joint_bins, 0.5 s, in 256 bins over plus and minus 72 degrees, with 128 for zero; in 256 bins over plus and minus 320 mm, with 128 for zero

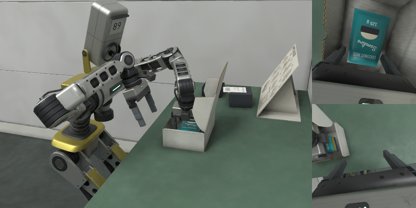R joints 136 65 -96 126 -72 96 -119, 355 -237 185, 37 1 -93, 2 -100 0, 110. L joints 112 -6 -109 67 -67 94 -22, 452 -36 47, -1 24 -97, 100 2 0, 103. Torso joints 231. Base. Camera 750 -1189 661, -33 86 -39, 94 34 -4

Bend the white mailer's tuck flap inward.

129 121 130 121 128 125 143 255 136 133 135 131 133 135 127 225 128 128 128 128
